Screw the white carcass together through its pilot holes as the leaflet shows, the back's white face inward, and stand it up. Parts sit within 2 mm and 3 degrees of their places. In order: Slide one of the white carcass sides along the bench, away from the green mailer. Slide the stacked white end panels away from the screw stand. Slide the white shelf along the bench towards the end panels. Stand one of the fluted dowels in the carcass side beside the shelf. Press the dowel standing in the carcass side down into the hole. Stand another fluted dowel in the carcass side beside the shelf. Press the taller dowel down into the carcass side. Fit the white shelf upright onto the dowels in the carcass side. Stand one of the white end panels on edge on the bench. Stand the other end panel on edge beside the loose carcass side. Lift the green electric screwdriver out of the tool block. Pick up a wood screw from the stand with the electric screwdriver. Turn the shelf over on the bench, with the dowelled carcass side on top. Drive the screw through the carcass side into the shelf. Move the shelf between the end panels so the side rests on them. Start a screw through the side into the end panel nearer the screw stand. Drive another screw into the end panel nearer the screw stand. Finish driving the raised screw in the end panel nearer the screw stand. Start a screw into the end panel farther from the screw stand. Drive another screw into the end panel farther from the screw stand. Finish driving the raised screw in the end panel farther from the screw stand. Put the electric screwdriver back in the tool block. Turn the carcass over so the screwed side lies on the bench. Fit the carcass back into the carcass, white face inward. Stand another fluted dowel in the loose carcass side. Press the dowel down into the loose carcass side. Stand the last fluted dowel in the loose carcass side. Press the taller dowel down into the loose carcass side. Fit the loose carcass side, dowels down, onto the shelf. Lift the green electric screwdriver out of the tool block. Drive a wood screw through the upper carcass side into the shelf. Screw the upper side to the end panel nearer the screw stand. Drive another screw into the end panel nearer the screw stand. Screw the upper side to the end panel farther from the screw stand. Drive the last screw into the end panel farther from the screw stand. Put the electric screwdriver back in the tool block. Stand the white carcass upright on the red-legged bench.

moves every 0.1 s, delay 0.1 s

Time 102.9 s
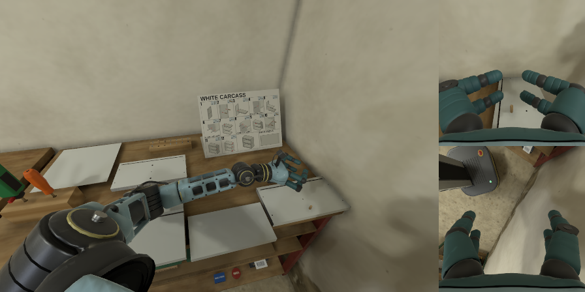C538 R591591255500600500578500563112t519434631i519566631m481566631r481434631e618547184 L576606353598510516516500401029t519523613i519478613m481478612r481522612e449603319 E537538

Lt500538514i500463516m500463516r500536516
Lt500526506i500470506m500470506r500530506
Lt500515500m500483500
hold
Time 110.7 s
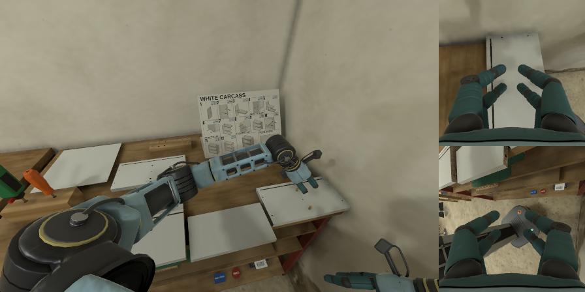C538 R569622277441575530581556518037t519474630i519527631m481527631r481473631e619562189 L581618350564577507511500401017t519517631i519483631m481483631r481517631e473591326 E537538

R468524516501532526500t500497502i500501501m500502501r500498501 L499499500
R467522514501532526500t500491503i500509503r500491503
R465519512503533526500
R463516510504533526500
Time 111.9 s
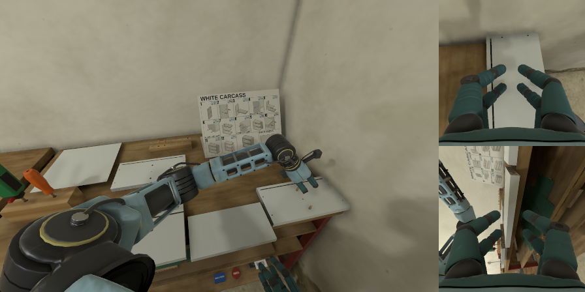C538 R533634289462513591510599490035t519474631i519525631m481526631r481475631e600601181 L581618350564577507511500401017t519517631i519483631m481483631r481517631e474592326 E537538

R458492500508514507500
R465493500505511504500
R473494499504508503500
R480495499
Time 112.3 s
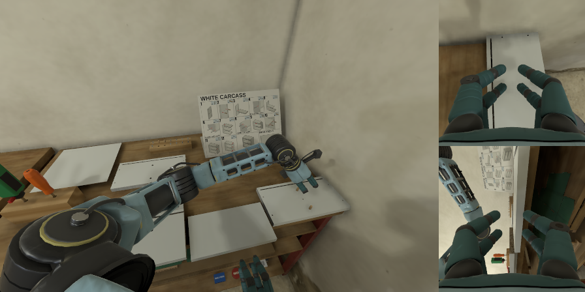C538 R521631289476502597501600498035t519474631i519525631m481526631r481475631e586613181 L581618350564577507511500401017t519517631i519483631m481483631r481517631e474592326 E537538

R488497499502503501500
hold
hold
hold
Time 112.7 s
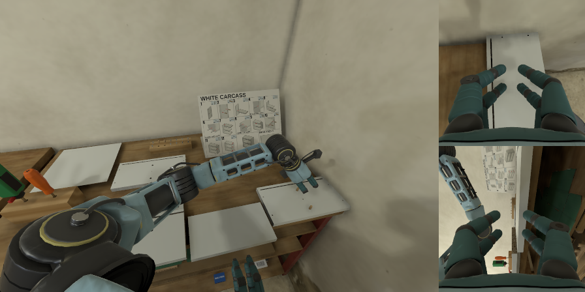C538 R517630289479500598500600500035t519474631i519525631m481526631r481475631e581616182 L581618350564577507511500401017t519517631i519483631m481483631r481517631e474592326 E537538

hold
L499499499
hold
R499500500
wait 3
R499503503
R498507507
R497512512500499500500
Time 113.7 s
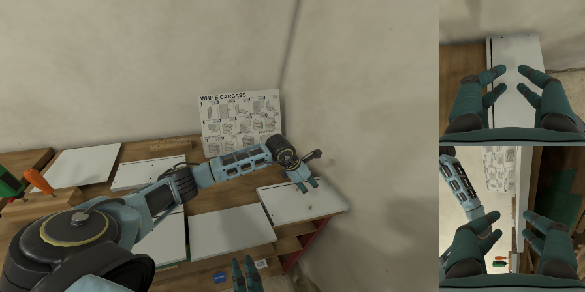C538 R517630290479500598500600500035t519474631i519525631m481526631r481475631e580616182 L581618350564577507511500401017t519517631i519483631m481483631r481517631e474592326 E537538

R496515516
R495514520
R494511523
R494507525
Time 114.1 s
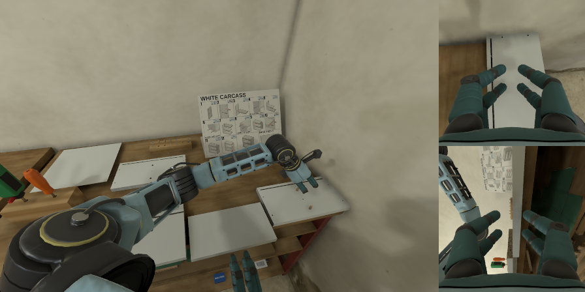C538 R516634294479500598500600500035t519474631i519525631m481526631r481475631e579618186 L581618350564577507511500401017t519517631i519483631m481483631r481517631e474592326 E537538

R494504526
R494501525
R494500524
R494500521
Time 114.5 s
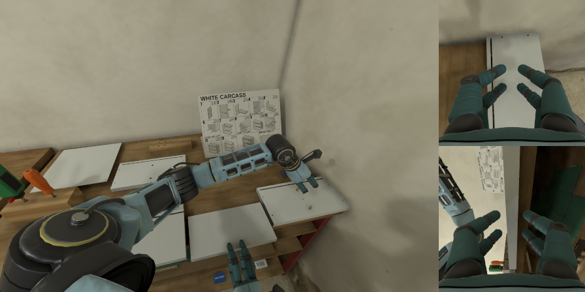C538 R514636303479500598500600500035t519474631i519525631m481526631r481475631e575621192 L581618350564577507511500401017t519517631i519483631m481483631r481517631e474592326 E537538

R495500517
R497499511
R499499506
hold
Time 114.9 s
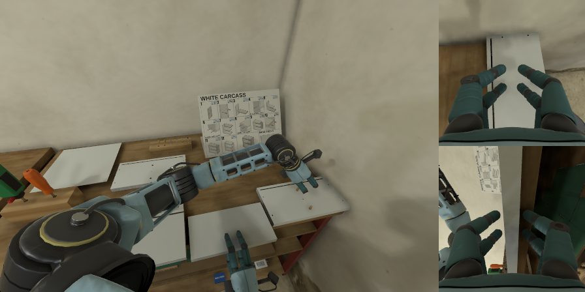C538 R513636309478500598500600500035t519474631i519525631m481526631r481475631e572622197 L581618350564577507511500401017t519517631i519483631m481483631r481517631e474592326 E537538

hold
hold
Rt500505500i500495500m500495500r500505500
hold
Rt500505500i500495500m500495500r500505500
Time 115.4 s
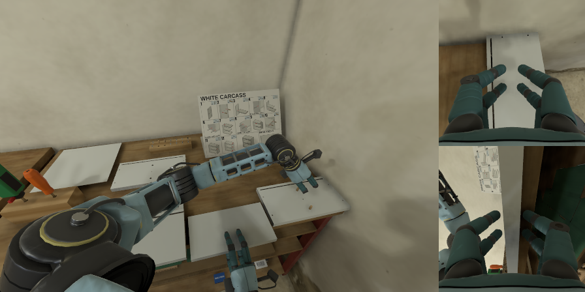C538 R513636309478500598500600500034t519475631i519525631m481525631r481475631e572622198 L581618350564577507511500401017t519517631i519483631m481483631r481517631e474592326 E537538

Rt500505500i500495500m500495500r500505500
Rt500505500i500495500m500495500r500505500
Rt500505500i500495500m500495500r500505500
Rt500505500i500495500m500495500r500505500
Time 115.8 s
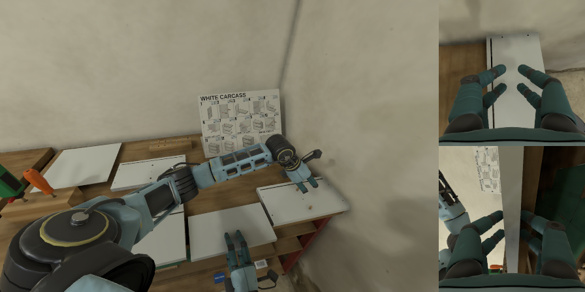C538 R513636309478500598500600500021t519482631i519519631m481519631r481481631e572622198 L581618350564577507511500401017t519517631i519483631m481483631r481517631e474592326 E537538

Rt500505500i500495500m500495500r500505500
Rt500501500i500499500m500497500r500503500
Rt500516492i500475488m500475488r500524488
Rt500531480i500456466m500456467r500543467
Rt500539469i500449446m500449446r500551446
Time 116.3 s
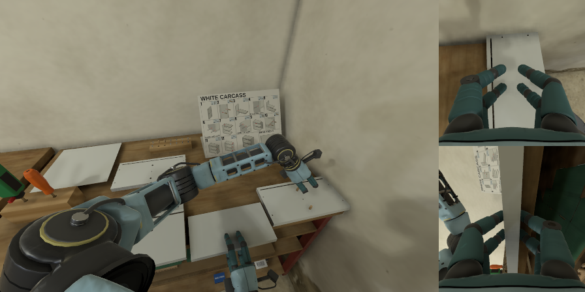C538 R513636309478500598500600500012t519486631i519515631m481515631r481486631e572622197 L581618350564577507511500401017t519517631i519483631m481483631r481517631e474592326 E537538

hold
Ri500450447m500450447r500549448
Rt500537471
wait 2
R500495497 L498491498t500501500i500499500m500499500r500501500
R501490496 L496482497500499500500
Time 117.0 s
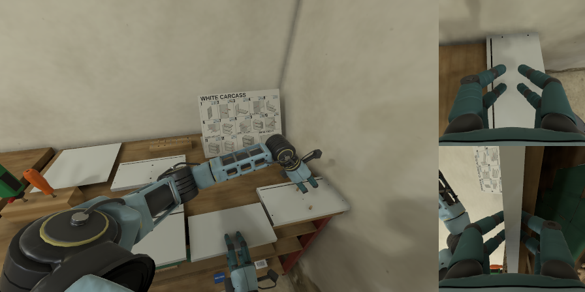C538 R513636309478500598500600500010t519487630i519514631m481514631r481487630e572622197 L581618350564577507511500401017t519517631i519483631m481483631r481517631e474592326 E537538

R506482495501500498500 L494468496500498500500
R514476497503500495500 L492456495500497500500
R529471502505500489500 L489445494500496501500
R544466509508499483500 L487436494500496501500
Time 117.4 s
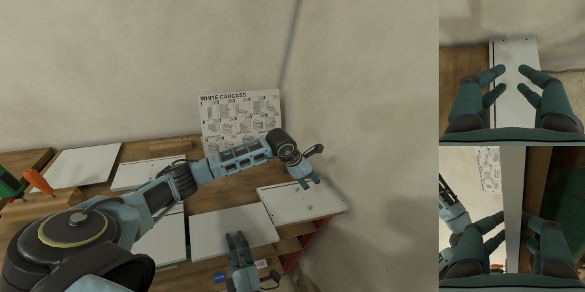C538 R514633308478501598502600500010t519488630i519514631m481514631r481487630e574621195 L580610349564577508513500401019t519518631i519482631m481482631r481518631e473589327 E537538

R559462516510499476500 L486430494500495501500
R567460520511499471500 L485426494500494501500e508471510
R571458524512500468500 L485424494500492501500
R571457527512501467500 L484424494500492501500
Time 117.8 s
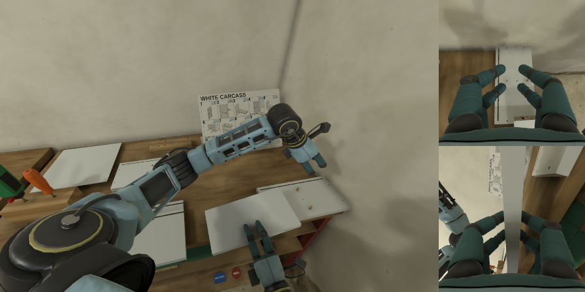C538 R530622312477498597524597508010t519488630i519514631m481514631r481487630e586616196 L576590348562577512518500402019t519518631i519482631m481482631r481518631e474581331 E537538

R569457529512502466500 L484427496499491501500
R567457530511502465500 L483431497499491501500
R564459529510503464500 L484438498499491501500
R561460528509503464500t500536472i500450446 L485445499500491501500
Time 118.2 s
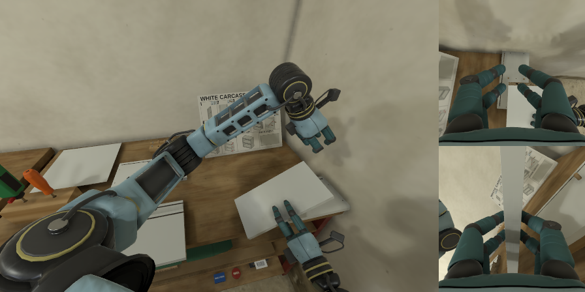C538 R552610321476495597557580518010t519488630i519514631m481514631r481487630e600605200 L571567347560578517527500404019t519518631i519482631m481482631r481518631e477571334 E537538

R555464526508503464500 L486455501500493501500
R549468524508503465500 L488464501500494501500e506478500
R541473520507503466500 L490473502e507485499
R534479516506503468500 L492481502500497500500
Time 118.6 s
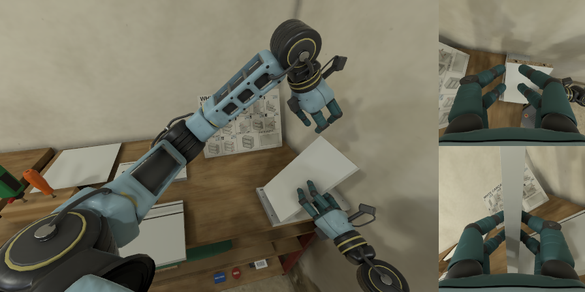C538 R570599330476496597583551523010t519488630i519514631m481514631r481487630e609593205 L566552347558579522535500406019t519518631i519482631m481482631r481518631e479561334 E537538

R526485511505503470500 L494488501
R518489507504503474500
R512493504503502478500
R508495502502502482500
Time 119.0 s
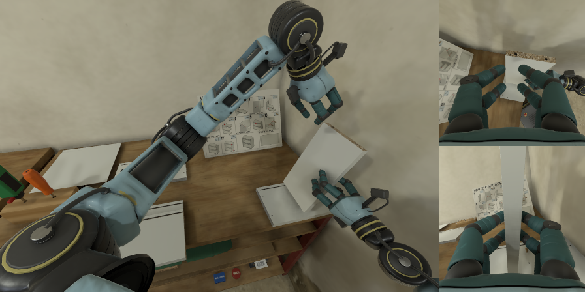C538 R579594334478498598596519522010t519488630i519514631m481514631r481487630e613584208 L564547348557579523537500407019t519518631i519482631m481482631r481518631e480559334 E537538

R505497500501501487500
R503498500501501490500
R501498499
hold
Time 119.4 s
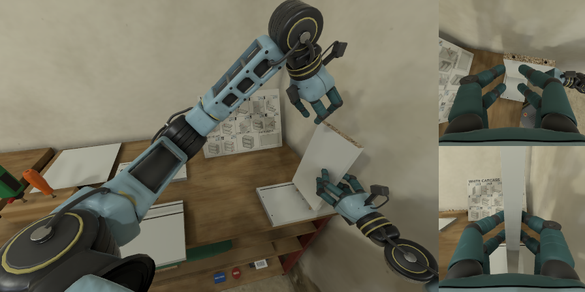C538 R582593335479500598598503521010t519488630i519514631m481514631r481487630e615579209 L564547348557579523537500407019t519518631i519482631m481482631r481518631e480559334 E537538

hold
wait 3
R498497499t499536473m500450446
R497497499
hold
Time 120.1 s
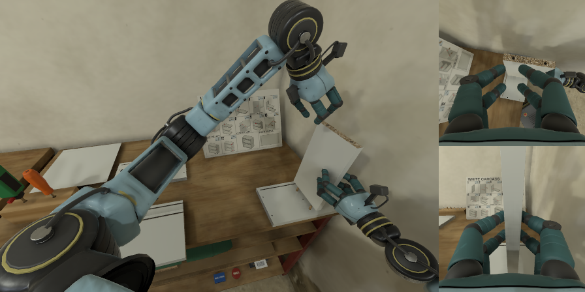C538 R582593335480501598598500520010t519487630i519514631m481514631r481487630e615579209 L564547348557579523537500407019t519518631i519482631m481482631r481518631e479559334 E537538

hold
hold
hold
R498501499 L504501501
R497505499501501500500 L510504503
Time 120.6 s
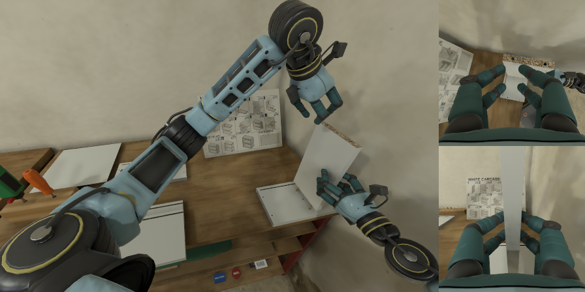C538 R582593335480501598598500520010t518487630i519514631m481514631r481487630e616578209 L564547348557579523537500407019t519518631i519482631m481482631r481518631e480559334 E537538

R497507499 L518507506
R498508499 L525509509501500500500
R498508499500501500500 L530511511
R499507499 L532513512
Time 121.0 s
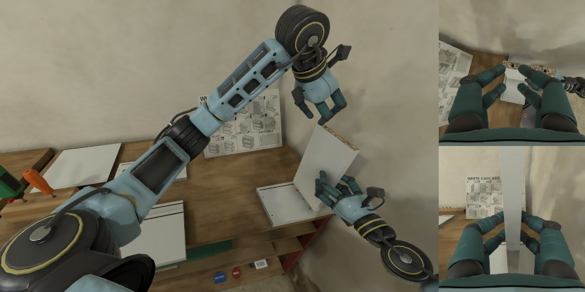C538 R581595335480500598598500520010t518487630i519514631m481514631r481487630e615580209 L569549350557579523537500407019t519518631i519482631m481482631r481518631e482558333 E537538

L528513510
L521513509
L513512505
L507511503
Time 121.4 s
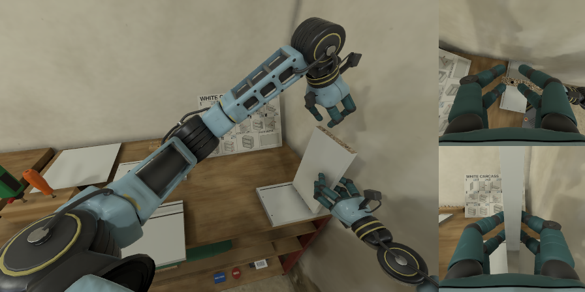C538 R581597335481501598598500519010t518487630i519514631m481514631r481487630e614581209 L578553354557579523537500407019t519518631i519482631m481482631r481518631e487557331 E537538

L502508500
R498498499 L500506500
hold
Rt501536474
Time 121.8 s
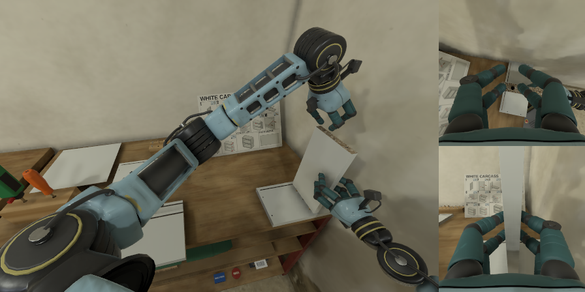C538 R581598335481501598598500519010t518487630i519514631m481514631r481487630e614581209 L580556355557579523537500407019t519518631i519482631m481482631r481518631e488558330 E537538

hold
hold
R498499499 L498501499
R498500499 L498504498
R498501499 L498506498
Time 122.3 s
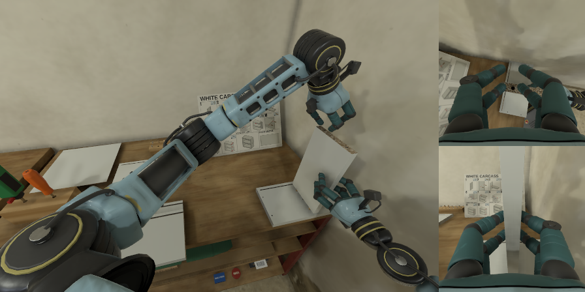C538 R581598335481501598598500519010t519487630i519514631m481514631r481487630e614581209 L581557355557579524537500407019t519518631i519482631m481482631r481518631e488559330 E537538

R498502499 L498507499
R498503500 L498507500499500501500
R498503500 L498508500
R498503500 Lr500501500
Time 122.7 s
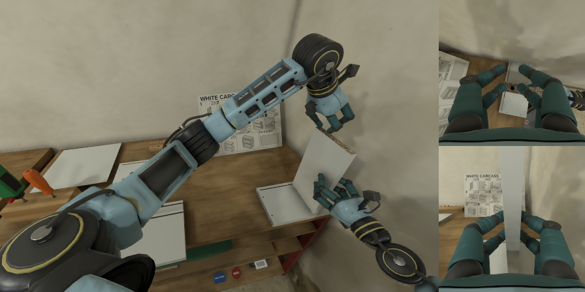C538 R582598335481500598598500519010t519487630i519514631m481514631r481487630e614582209 L580558355557578523538500407019t519518631i519482631m481482631r481517631e487560331 E537538

hold
hold
hold
R499503500 L499507500r500502501
R499504500 L499508500
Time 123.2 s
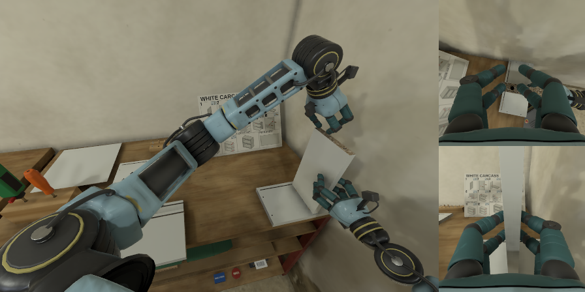C538 R582599335481500598598499519010t519487630i519514631m481514631r481487630e614583210 L580559355557579523537500407019t519518631i519482631m481482631r481517630e488560331 E537538

R499506500 L499510501r500503501
R499507500 L499511501
R498508500m500450445 L500513501
R498509500 L500514501
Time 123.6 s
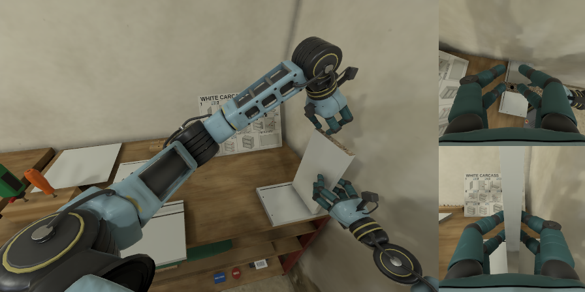C538 R582599336481500598598499519010t519487630i519514631m481514631r481487630e614584210 L581560355557579523537500407019t519518631i519482631m481482631r481517630e488560332 E537538

R498510500 L500514502m500500501
R498511500 L500515502r500504502
R498512500 L500516502
R498513500t499537471i500450447m500450447 L500518502
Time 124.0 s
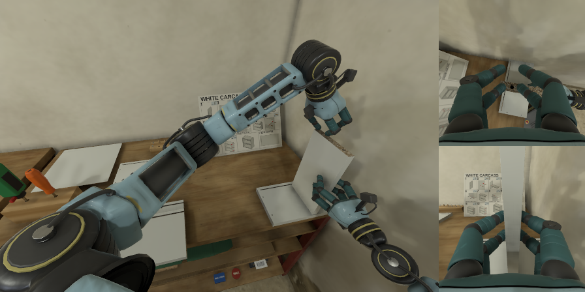C538 R582600336481499598598499519010t519487630i519514631m481514631r481487630e613585211 L581561355557579524537501407019t519518631i519482631m481482630r481517630e488561332 E537538

R498514500 L500519502m500501502r500505503
R498514500 L500519502
R498514500 Lr500506503
L501518503
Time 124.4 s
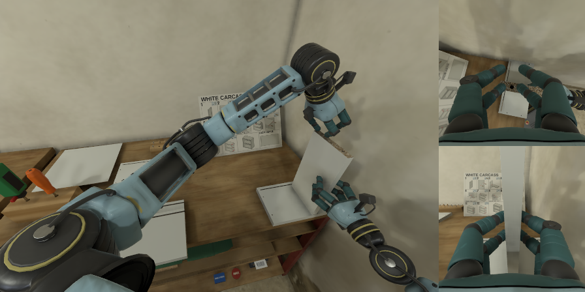C538 R582601337482499598598499518010t519488630i519514631m481514631r481488630e613587211 L581562356557578524537501407019t519518631i519482631m481482631r481516631e488562333 E537538

Lr500507502
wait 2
R499509500t500521488i500467479m500467479r500532479 L501513503r500507502
R499506500t500501500i500501500m500499500r500499500 L501509503r500508502
R498502500t500498500i500502500m500502500r500498500 L501502503
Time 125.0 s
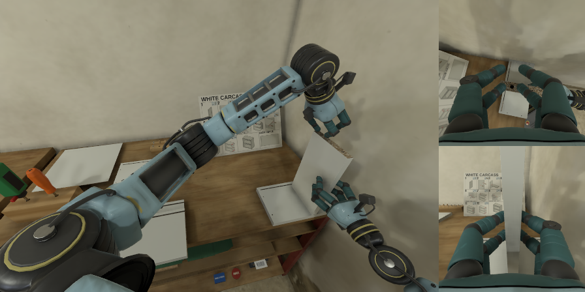C538 R583602337482499598598499518011t519487630i519514631m481514631r481487630e613587211 L581562356557578524537501407019t519518631i519482631m481482631r481517631e488562333 E537538

R498498500t500496500i500504500m500504500r500496500 L501495503m500500501
R498493500t500489500i500509499m500509499r500489500 L500489501
Rt500487500i500511499m500511499r500487500 L499484500r500505502e506493497
Rt500491501i500509500m500509500r500490501 L498482498m500498500r500499500
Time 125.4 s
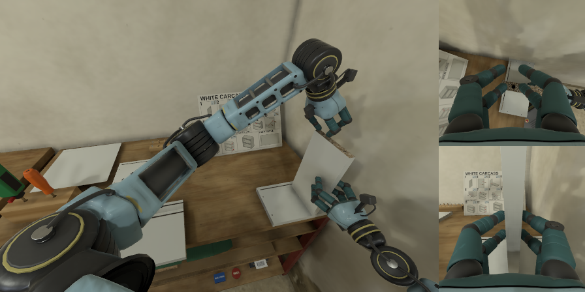C538 R582601335481500598598500519021t519482630i519519631m481519631r481483630e613585209 L580561355556580523537500407019t519518631i519482631m481484632r481522632e487560331 E537538

R498497498i500504500m500504500 L498485497m500499499r500496499
Lr500495498
Lr500496499
hold
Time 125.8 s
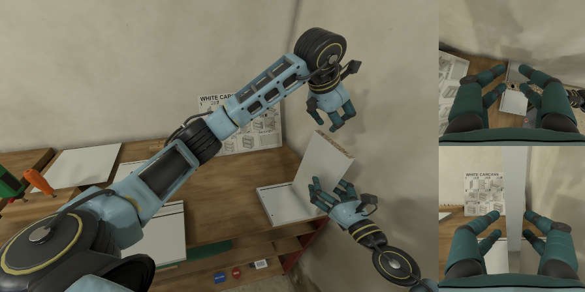C538 R581601335481500598598500519038t519473631i519527631m481527631r481473631e613585209 L580556355556579523537500407019t519518631i519482631m481482631r481521632e489558330 E537538

hold
hold
R499499494
R500499488
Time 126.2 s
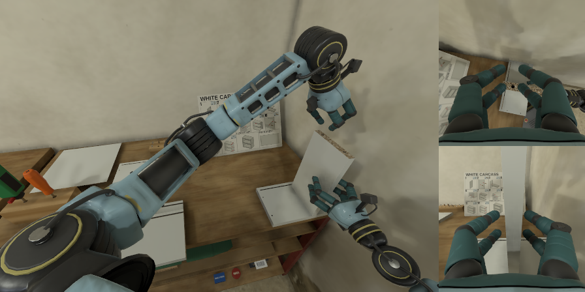C538 R581601335481500598598500519038t519473631i519527631m481527631r481473631e613585209 L580556355556579523537500407019t519518631i519482631m481482631r481518631e489558330 E537538

R502500479
R504500472
R506499464 L499499499
R508498459
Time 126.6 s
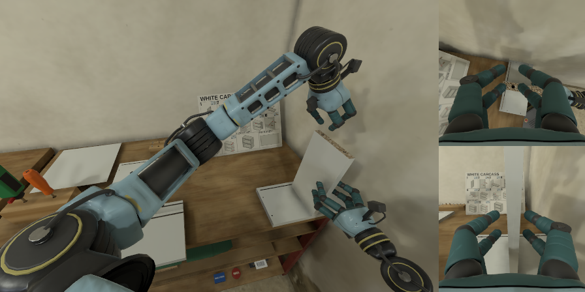C538 R582601329481500598598500519038t519473631i519527631m481527631r481473631e614584204 L580556355556579523537500407019t519518631i519482631m481482631r481518631e489558330 E537538

R511498455e504488457
R514499454
R516498454
R517498456
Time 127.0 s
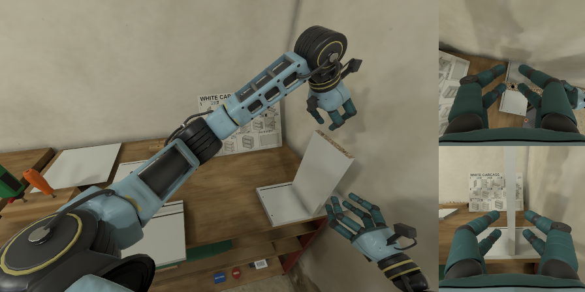C538 R586601315481501598598500519038t519473631i519527631m481527631r481473631e615581191 L580556355556579523537500407019t519518631i519482631m481482631r481518631e489558330 E537538

R516497461
R513498467
R510499475
R507499482
